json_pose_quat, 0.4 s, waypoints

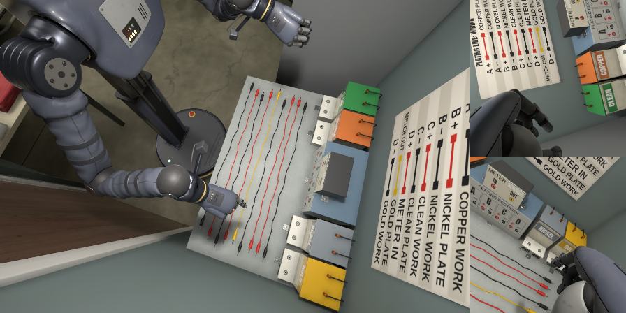R 489 -317 292, 0 0 -100, 100 0 0, 72, tips 15 -12 123, 15 106 124, 6 44 74, -10 40 66, -21 39 60. L 529 209 414, 53 63 -58, -77 64 0, 11, tips 15 -28 125, 16 -64 125, 6 -44 74, -10 -40 66, -21 -39 60. Base. Camera 562 -342 975, -14 22 -97, 93 37 -5
{"right": {"position": [0.489, -0.317, 0.292], "rotation": [0.001, -0.707, -0.707, 0.000], "gripper": 0.072, "thumb": [0.015, -0.012, 0.123], "index": [0.015, 0.106, 0.124], "middle": [0.006, 0.044, 0.074], "ring": [-0.010, 0.040, 0.066], "little": [-0.021, 0.039, 0.060]}, "left": {"position": [0.529, 0.209, 0.414], "rotation": [0.418, -0.374, 0.805, 0.195], "gripper": 0.011, "thumb": [0.015, -0.028, 0.125], "index": [0.016, -0.064, 0.125], "middle": [0.006, -0.044, 0.074], "ring": [-0.010, -0.040, 0.066], "little": [-0.021, -0.039, 0.060]}, "base": [0.000, 0.000, 0.000]}

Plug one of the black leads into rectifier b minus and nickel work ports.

{"right": {"position": [0.488, -0.316, 0.293], "rotation": [0.000, -0.707, -0.707, 0.000], "index": [0.016, 0.106, 0.124], "middle": [0.006, 0.043, 0.074], "ring": [-0.010, 0.041, 0.066]}, "left": {"position": [0.527, 0.209, 0.415], "rotation": [0.418, -0.374, 0.804, 0.194], "index": [0.015, -0.065, 0.126], "ring": [-0.010, -0.040, 0.067]}, "base": [0.023, -0.001, -0.102]}
